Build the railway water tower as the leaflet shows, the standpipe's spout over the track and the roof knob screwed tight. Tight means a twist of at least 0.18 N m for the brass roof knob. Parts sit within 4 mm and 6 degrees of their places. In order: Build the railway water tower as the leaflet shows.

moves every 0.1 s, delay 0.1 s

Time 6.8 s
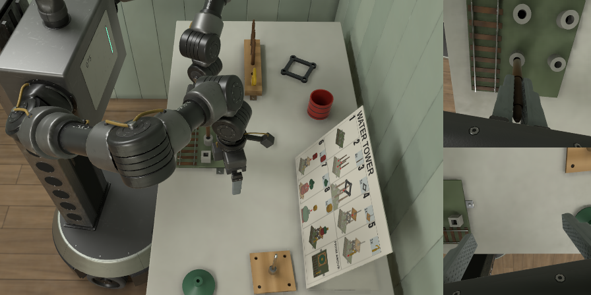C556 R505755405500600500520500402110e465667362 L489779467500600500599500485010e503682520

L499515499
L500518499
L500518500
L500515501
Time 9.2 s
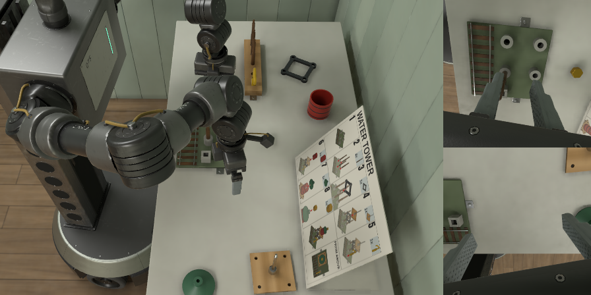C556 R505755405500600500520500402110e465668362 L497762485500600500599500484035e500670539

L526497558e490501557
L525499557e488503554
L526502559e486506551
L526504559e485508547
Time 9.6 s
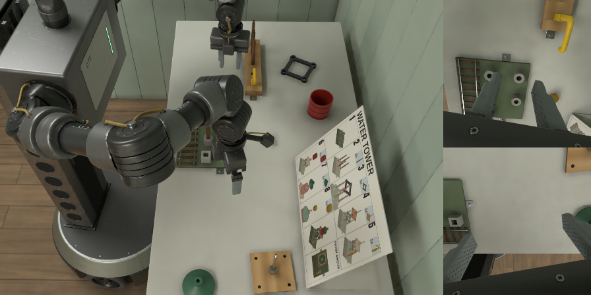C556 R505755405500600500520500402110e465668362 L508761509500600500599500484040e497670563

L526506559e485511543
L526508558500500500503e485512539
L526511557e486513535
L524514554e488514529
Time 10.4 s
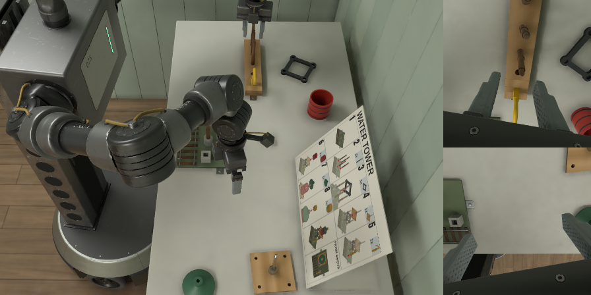C556 R505755405500600500520500402110e465668362 L527770552499600499599500484043e486680592

L503503505
hold
hold
L500499500
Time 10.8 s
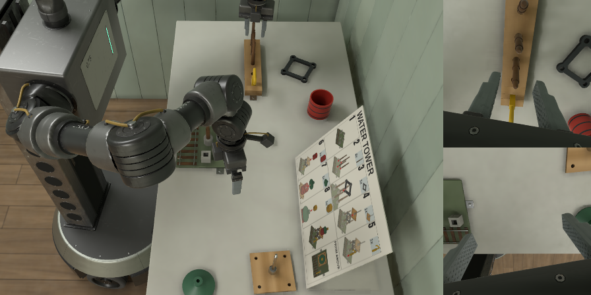C556 R505755405500600500520500402110e465668362 L528771554500600500599500484043e486681593

hold
hold
L499507494500499500497
L499515489
L499529491500500500491
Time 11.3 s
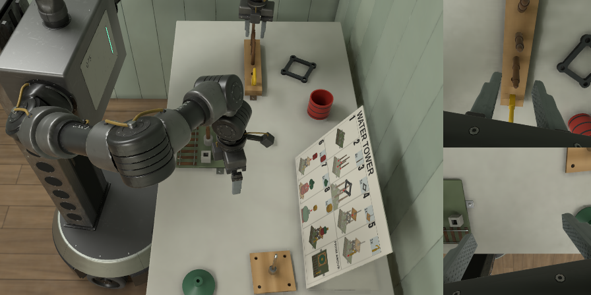C556 R505755405500600500520500402110e465668362 L528773553500600500599500485040e486682593

L500538496500500500490
L499536500
L500525500500500499500
L500512500
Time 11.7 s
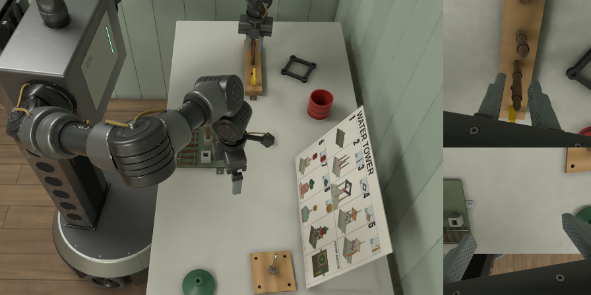C556 R505755405500600500520500402110e465668362 L528787551500600500599500485030e490690591

L499504500500500500470e500509503
L500500500500500500500
hold
hold
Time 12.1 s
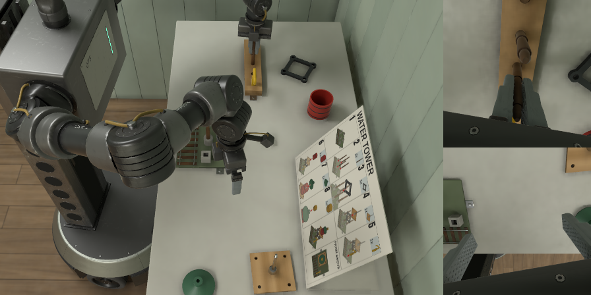C556 R505755405500600500520500402110e465668362 L528789551500600500599500485010e491693591

L500499500
L500491500
L499480499
L495472494
L490470485
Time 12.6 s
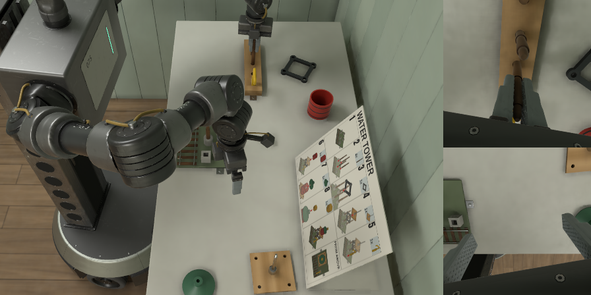C556 R505755405500600500520500402110e465668362 L528785551500600500599500485010e490691592

L481472469
L475476453e509481478
L473481442e514481470
L474485438e518485461
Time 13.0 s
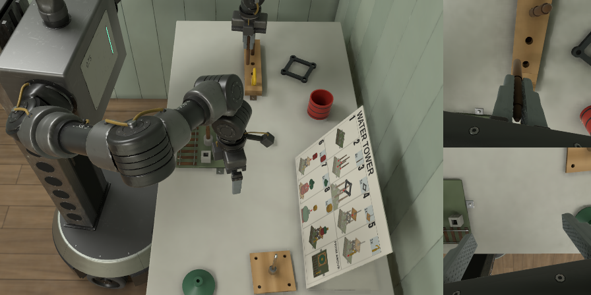C556 R505755405500600500520500402110e465668362 L521774540501600500599499485010e490684588

L476490435e520488454
L480495433e521491446
L484499432e520495441
L487502430e518499437
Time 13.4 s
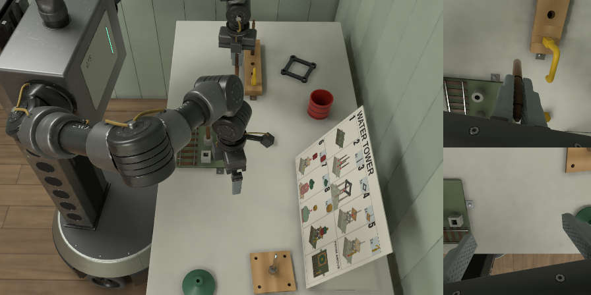C556 R505755405500600500520500402110e465668362 L511769514501600501599500485010e498679569

L492506431e515504435
L496510432e511508435
R500500500 L500515436e507513438
L502518443e503514444
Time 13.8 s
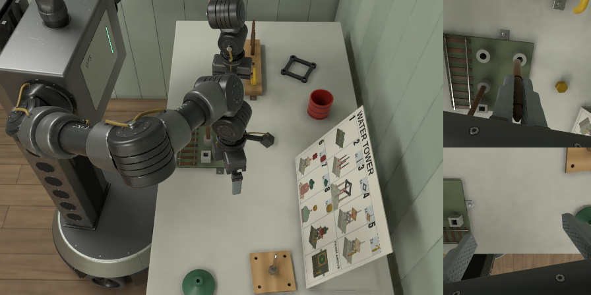C556 R505755405500600500520500402110e465667362 L507771485500600501599500485010e504680542

L504518459e502516460
L504515476e501512476
L503509490
hold
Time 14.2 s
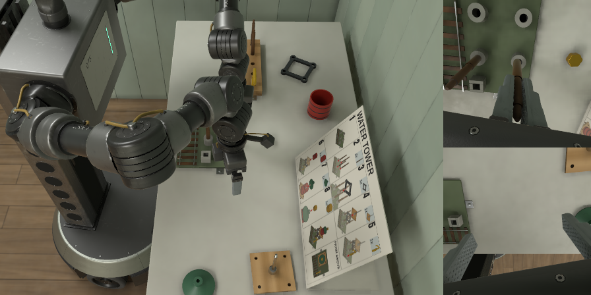C556 R505755405500600500520500402110e465667362 L508778467500600501599500485010e505685524

hold
hold
hold
L500505500
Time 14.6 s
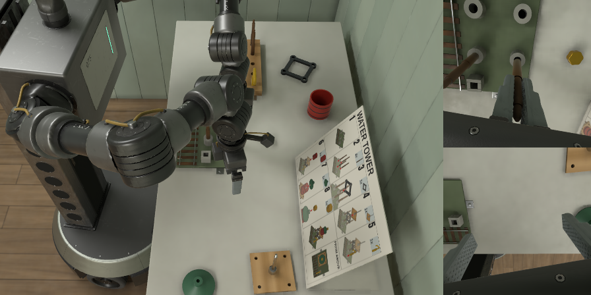C556 R505755405500600500520500402110e465667362 L508779467500600500599500485010e505686523

L500510500
L500515500
L501517500
L500518500
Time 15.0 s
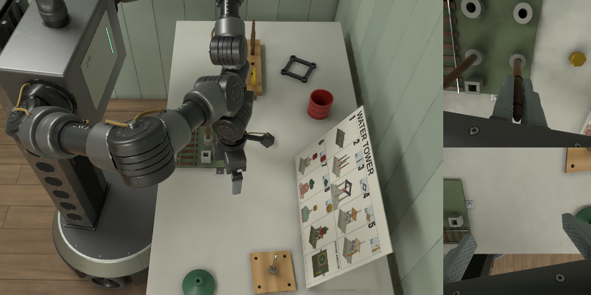C556 R505755405500600500520500402110e465667362 L509783467500600500599500485010e505688522

L500515500
L500509500
hold
hold
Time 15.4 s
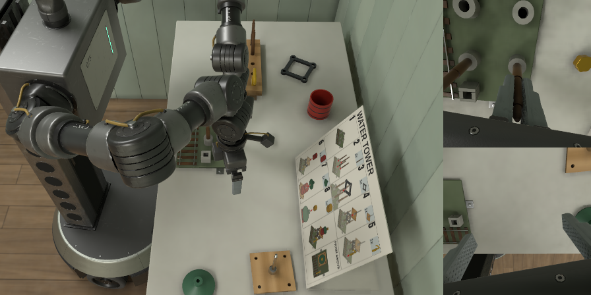C556 R505755405500600500520500402110e465667362 L509788467500600500599500485010e506693521

hold
L500502501500500500519
hold
hold
hold
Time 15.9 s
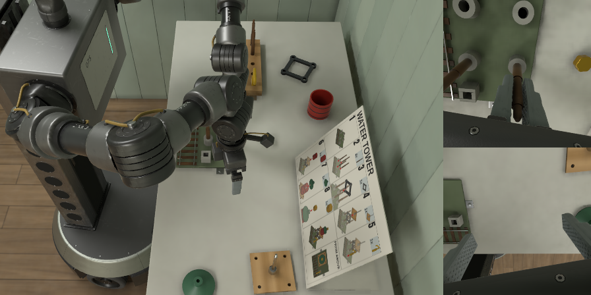C556 R505755405500600500520500402110e465668362 L508789467500600500599500485019e506693521

L500500500
hold
L500498500
L500490500
L500480500
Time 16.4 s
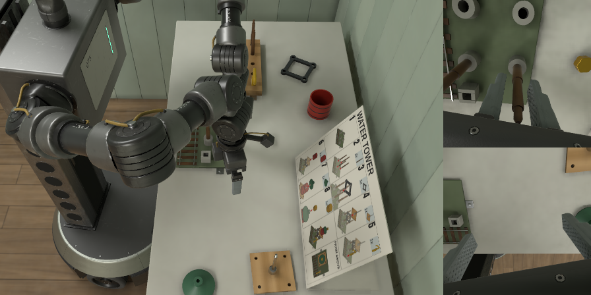C556 R505755405500600500520500402110e465667362 L509789467500600500599500485029e506693521

L500466500
L500456502500500500503
L501457510e493469514
L503467522500500500506e494474524
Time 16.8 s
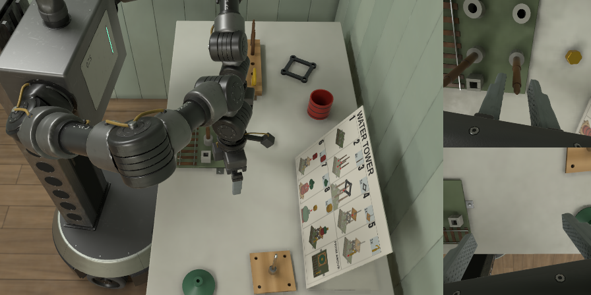C556 R505755405500600500520500402110e465667362 L509776467501600500599499485029e505685524

L508476539e494476538
L511482554e492476549
L512487563e490481556
L511492565500500501505e490490558
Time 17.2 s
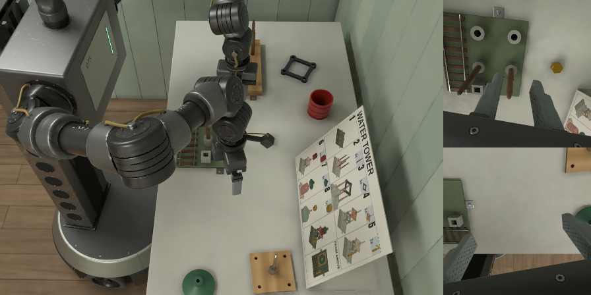C556 R505755405500600500520500402110e465668362 L512765481501600500599499485035e502674538

L512497565e489498558
L513500564e487502555
L513504565e485506553
L512506566e483507551
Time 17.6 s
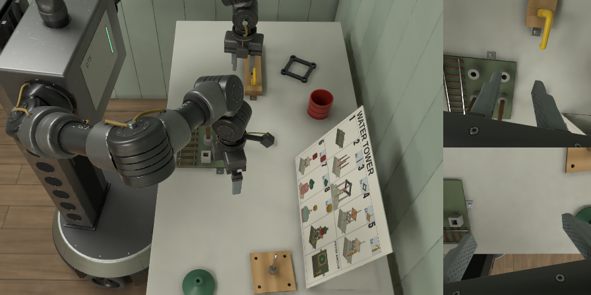C556 R505755405500600500520500402110e465668362 L517763508500600500599500485040e498672562

L511509565
L512511565
L513512565
L512512564e480511536
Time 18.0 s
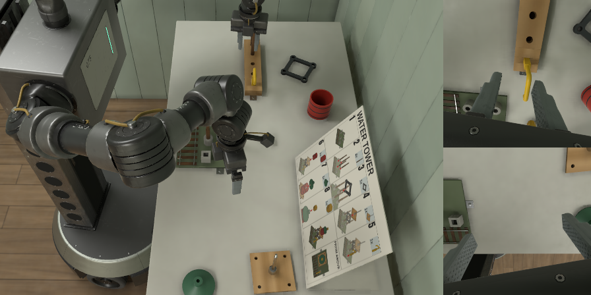C556 R505755405500600500520500402110e465668362 L522766534500600500599500485040e490676583

L511510561
L510507554
L508504542
L505502527
